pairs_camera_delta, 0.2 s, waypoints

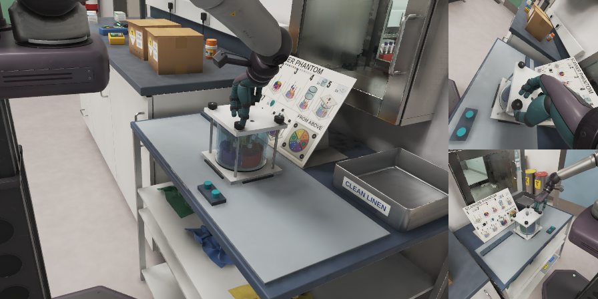R 40 -84 938, -8 87 49, -23 -49 84, 36, tips 15 21 124, 24 72 125, 6 73 126, -10 41 66, -21 40 59. Base. Camera 1317, 6 -89 -44

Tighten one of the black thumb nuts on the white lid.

position x=+0 y=+5 z=+3 grip=+1 thumb thumb_x=-1 thumb_y=+0 thumb_z=+0 ring ring_x=+0 ring_y=+0 ring_z=-1 little little_x=+0 little_y=+0 little_z=-1 | base forward=+0 left=+0 turn_left=+0.0
